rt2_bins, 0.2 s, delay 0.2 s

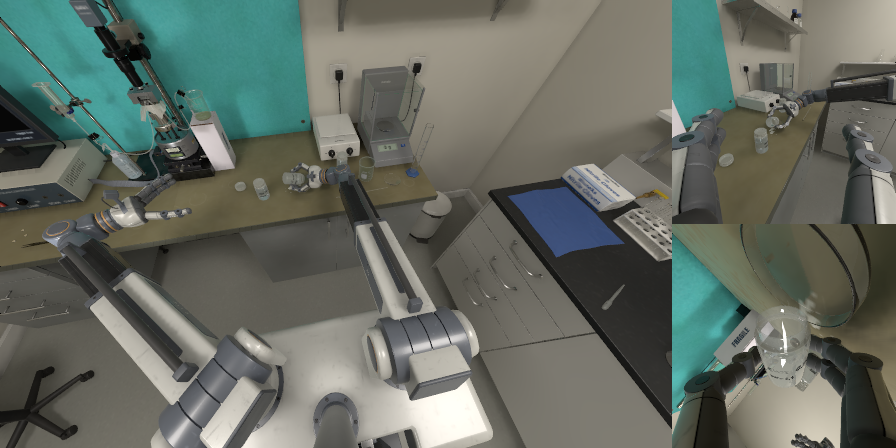R 776 22 956, 47 80 -37, -74 13 -66, 43, tips 0 -31 145, 12 30 146, -12 30 146. L 552 353 1167, 45 -89 -7, -89 -45 -4, 126, tips 0 75 145, 12 -74 147, -12 -74 147. Camera 32 -14 1659, 55 -11 -83, -20 -98 0

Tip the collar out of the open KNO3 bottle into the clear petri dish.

0 131 126 129 142 141 125 197 128 128 128 128 128 128 128 128 128 128 128 128 128 128 128 0 128 128 128 128 128 128 128 128 128
